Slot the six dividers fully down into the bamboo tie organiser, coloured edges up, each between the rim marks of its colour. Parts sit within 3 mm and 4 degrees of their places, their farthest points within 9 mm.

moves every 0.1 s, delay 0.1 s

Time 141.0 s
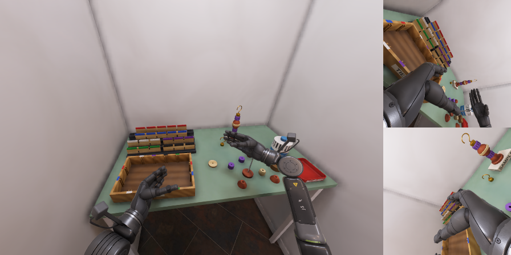C531 R542580359402482512509520598096t515488623i521606624m504606625r487607622l472604602e587630265 L480597324584488552548474416096t515512623i521394624m504394625r487393622l472396602e428639216

R499475499e520467496 L499475499e530481494
R499474500e519466497 L499474500e528480497
R498476501e516468498 L498476501e525480498
R498482501e512471496 L498482501e521480496
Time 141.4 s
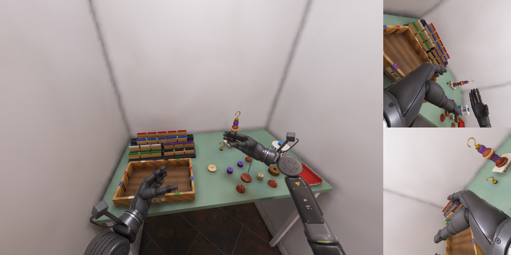C530 R541579361402482512509519598096t515488623i521606624m504606625r487607622l472604602e595626265 L479596325584488552548474416096t515512623i521394624m504394625r487393622l472396602e439641216

R498490501e509478495 L498491501500500499500e518483493
Re505489496 Le512492495
hold
hold
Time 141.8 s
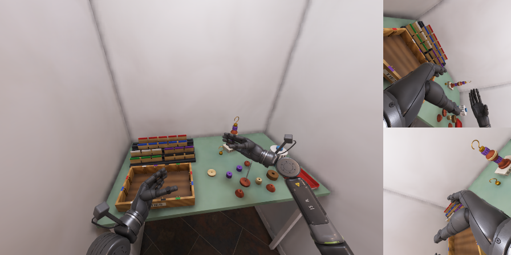C530 R541582362402483512509520598096t515488623i521606624m504606625r487607622l472604602e598624264 L479598327584487552548474416096t515512623i521394624m504394625r487393622l472396602e445641215

hold
hold
B500500504
B498500513
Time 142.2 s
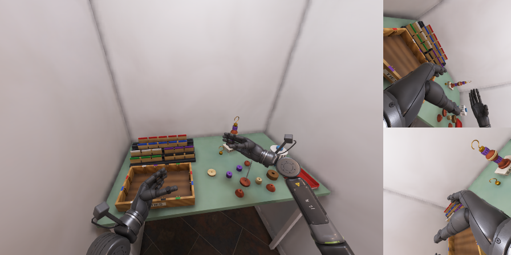C530 R541581362402482512509520598096t515488623i521606624m504606625r487607622l472604602e599624264 L479598326584487552548473416096t515512623i521394624m504394625r487393622l472396602e446641215

B496500527
B495500540
B494500551
B493501560
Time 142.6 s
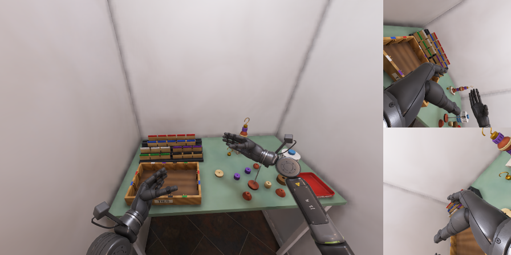C530 R541581362402482512509520598096t515488623i521606624m504606625r487607622l472604602e599624263 L479598326584487552548474416096t515512623i521394624m504394625r487393622l472396602e445641216

B492501568
B491500572
B490500575
R500499500 L500499500 B490500574
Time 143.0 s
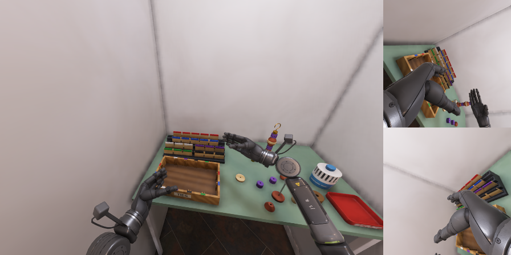C530 R541581362402483512509520598096t515488623i521606624m504606625r487607622l472604602e600624262 L479598326584487552548473416096t515512623i521394624m504394625r487393622l472396602e445641217

B491500572
B492500566
B493500558
B494500549
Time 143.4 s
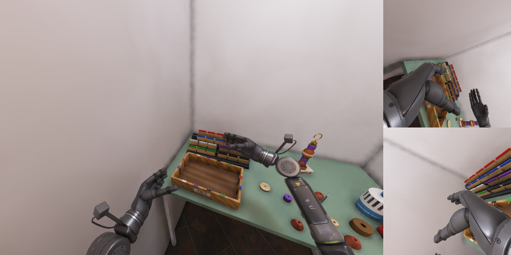C530 R541581362402482512509520598096t515488623i521606624m504606625r487607622l472604602e599624262 L479598327584487552548474416096t515512623i521394624m504394625r487393622l472396602e445641217

B496501537
B497501524
B498500511
hold
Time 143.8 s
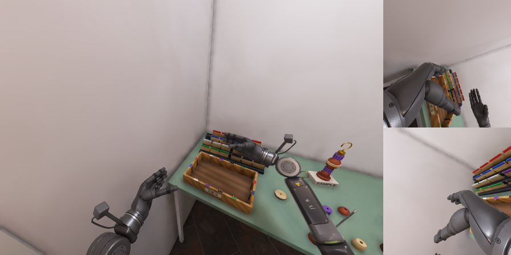C530 R541581362402482512509520598096t515488623i521606624m504606625r487607622l472604602e599624264 L479598326584487552548474416096t515512623i521394624m504394625r487393622l472396602e446641215

hold
hold
hold
hold
hold
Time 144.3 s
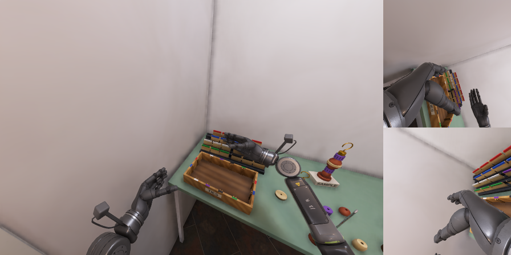C530 R541581362402482512509520598096t515488623i521606624m504606625r487607622l472604602e599624264 L479598326584487552548473416096t515512623i521394624m504394625r487393622l472396602e446641215

hold
Ri501500500m501500500r500484501l500495502
Ri502500500r500456492l502471507
Ri502500500m502500500r502438465l506442491
Rr503453448l507442463
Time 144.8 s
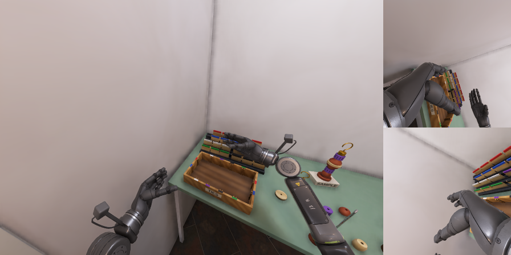C530 R541581362402482512509520598096t515488623i522605624m505606625r487587622l472595606e599624264 L479598326584487552548474416096t515512623i521394624m504394625r487393622l472396602e446641215

Rr502479458l505467455
Rl501493467
Rl500500489
Rt500501500i501495501m500498500r500500496l500501495
